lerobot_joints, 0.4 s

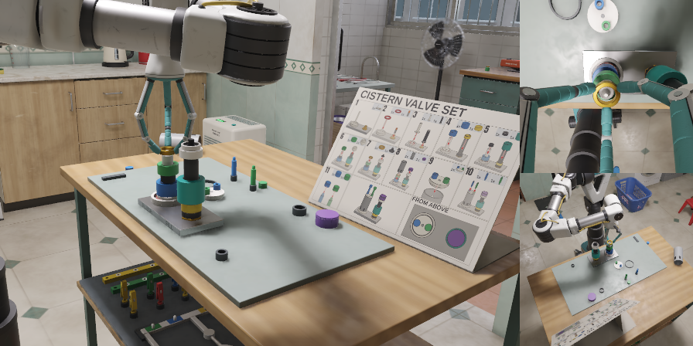R joints 81 50 -75 123 -93 99 18, 383 -140 951, 0 0 -100, -60 -80 0, 32, tips 0 -22 199, 20 11 199, -19 12 199. Torso joints 347. Base. Camera -203 -1025 1240, 66 68 -31, 72 -69 3
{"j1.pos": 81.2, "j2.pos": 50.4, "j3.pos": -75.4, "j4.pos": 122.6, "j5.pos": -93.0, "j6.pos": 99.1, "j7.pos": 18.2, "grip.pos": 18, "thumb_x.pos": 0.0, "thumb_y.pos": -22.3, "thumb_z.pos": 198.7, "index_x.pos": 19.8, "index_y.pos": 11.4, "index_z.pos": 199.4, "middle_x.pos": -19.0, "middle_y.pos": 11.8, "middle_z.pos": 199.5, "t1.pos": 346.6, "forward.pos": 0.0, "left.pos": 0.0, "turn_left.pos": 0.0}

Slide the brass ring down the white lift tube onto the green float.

{"j1.pos": 80.0, "j2.pos": 50.6, "j3.pos": -76.0, "j4.pos": 122.6, "j5.pos": -94.4, "j6.pos": 98.2, "j7.pos": 17.9, "grip.pos": 10, "thumb_x.pos": 0.0, "thumb_y.pos": -10.3, "thumb_z.pos": 195.7, "index_x.pos": -0.2, "index_y.pos": 2.4, "index_z.pos": 192.4, "middle_x.pos": -1.5, "middle_y.pos": 1.1, "middle_z.pos": 193.1, "t1.pos": 346.6, "forward.pos": 0.1, "left.pos": 0.0, "turn_left.pos": 0.0}
